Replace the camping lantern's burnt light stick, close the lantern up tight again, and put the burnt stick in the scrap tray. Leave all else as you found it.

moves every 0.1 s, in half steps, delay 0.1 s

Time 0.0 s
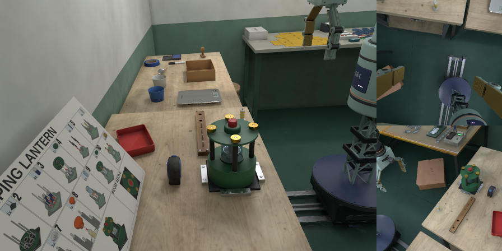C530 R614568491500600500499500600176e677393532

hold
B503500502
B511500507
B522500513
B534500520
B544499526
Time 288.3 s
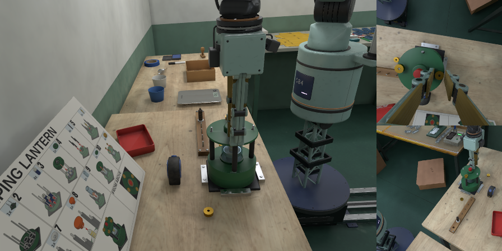C530 R525585387500600500510500401031e584435466

R500500500500428500469
R500500500500460500500
hold
R500500500
hold
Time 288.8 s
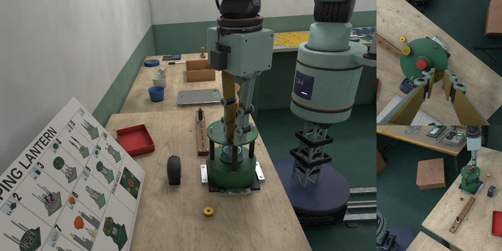C530 R526585387500600500549500413023e585435466

R500500500500500500500
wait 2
R500500500500534500500
R500500500500570500500
R500500500500586500500
R500500500500586500500
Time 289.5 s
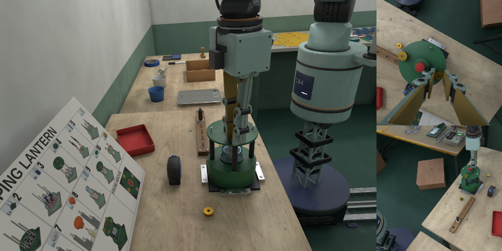C530 R526585387500600500527500404023e584435466

R500500500500586500500
R500500500500586500500
R500500500500586500500
R500500500500586500500
R500500500500586500500
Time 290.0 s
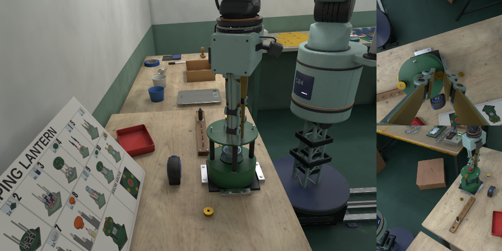C530 R526585387500600500453500412023e584435466

R500500500500586500500
R500500500500586500500
R500500500499586502500
R500500500499586502500
R500500500500586500500
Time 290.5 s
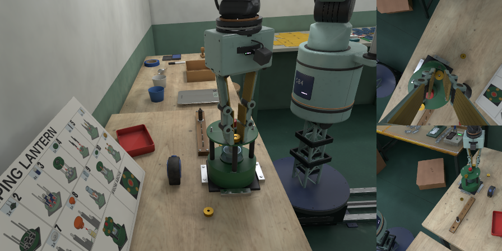C530 R526585387500600500405500470023e584435466

R500500500500586500500
R500500500500586500500
R500500500500586500500
R500500500500586500500
R500500500500586500500
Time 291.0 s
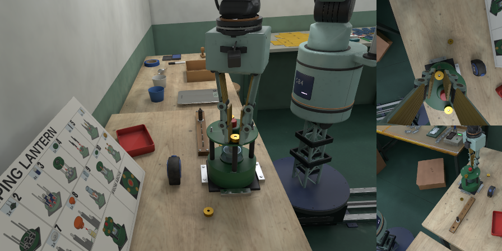C530 R526585387500600500415500552023e584435466

R500500500500586500500
R500500500500586500500
R500500500500586500500
R500500500500586500500
R500500500500586500500
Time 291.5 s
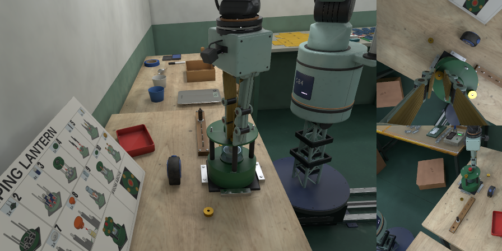C530 R526585387500600500475500597023e584435466

R500500500500586500500
R500500500500586500500
R500500500500586500500
R500500500500586500500
R500500500500586500500
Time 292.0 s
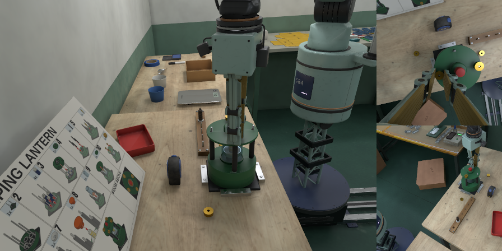C530 R526585387500600500550500587023e584435466

R500500500500586500500
R500500500500586500500
R500500500500578500510
R500500500500550500508
hold
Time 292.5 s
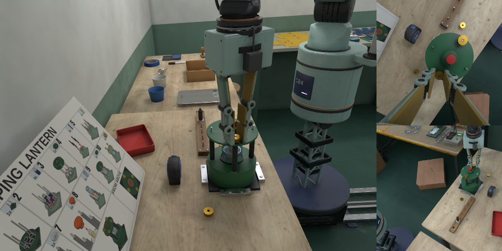C530 R526585387500600500595500531026e584435466

hold
R500500500500490500500
R500500500500462500500
R500500500500432500500
R500500500500416500500
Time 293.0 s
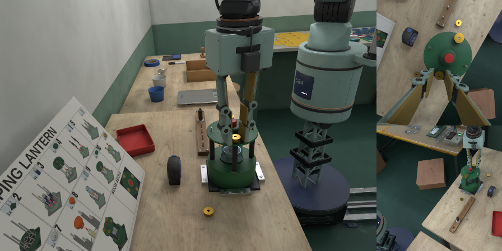C530 R526585387500600500590500544031e584435466

R500500500500414500500
R500500500500416500500
R500500500500416500500
R500500500500414500500
R500500500500414500500
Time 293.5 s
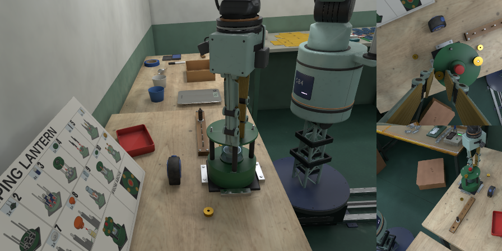C530 R526585387500600500534500594031e584435466

R500500500500416500500
R500500500500416500500
R500500500500416500500
R500500500500414500500
R500500500500414500500
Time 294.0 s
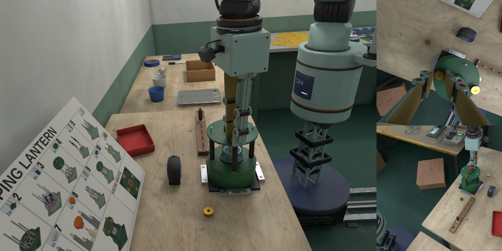C530 R526585387500600500467500594031e584435466

R500500500500416500500
R500500500500416500500
R500500500500414500500
R500500500500414500500
R500500500500416500500
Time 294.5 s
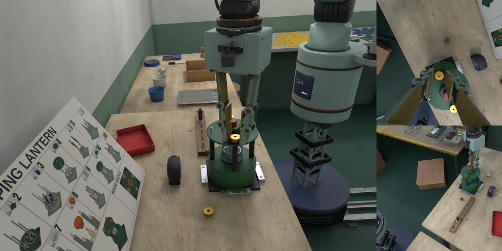C530 R526585387500600500407500538031e584435466

R500500500500416500500
R500500500499416502500
R500500500499414502500
R500500500500414500500
R500500500500416500500
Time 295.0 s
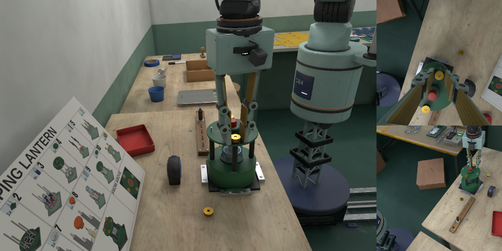C530 R526585387500600500404500470031e584435466

R500502500500416500500
R500500500500414500500
R500500500500414500500
R500500500500416500500
R500498500500416500500
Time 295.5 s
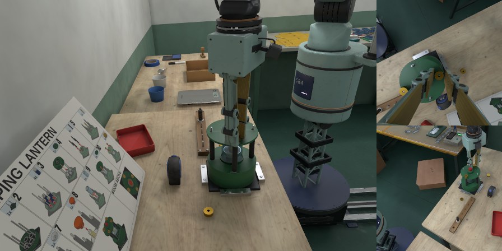C530 R526585387500600500459500409031e584435466

R500500500500416500500
R500502500500416500500
R500500500500428500469
R500500500500458500500
hold
